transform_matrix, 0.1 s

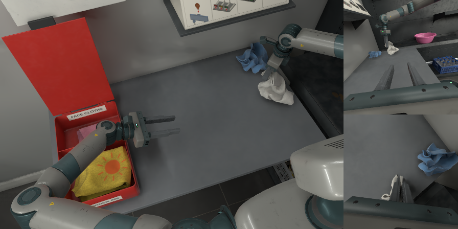R 710 -339 115, 13 8 -99, 64 -76 3, 7. L 558 143 187, 1 -95 -31, -100 -1 0, 49. Base. Camera 2 270 1126, 54 -12 -83, -30 -95 -6
right matrix: 0.753 0.644 0.134 0.710 0.640 -0.764 0.080 -0.339 0.154 0.025 -0.988 0.115; gripper: 0.007
left matrix: 0.006 -1.000 0.005 0.558 -0.312 -0.007 -0.950 0.143 0.950 0.004 -0.312 0.187; gripper: 0.049
base: 0.000 0.000 0.000

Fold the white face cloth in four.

right matrix: 0.667 0.739 0.095 0.687 0.733 -0.673 0.096 -0.321 0.135 0.006 -0.991 0.161; gripper: 0.006
left matrix: 0.006 -1.000 0.005 0.558 -0.313 -0.007 -0.950 0.143 0.950 0.004 -0.313 0.187
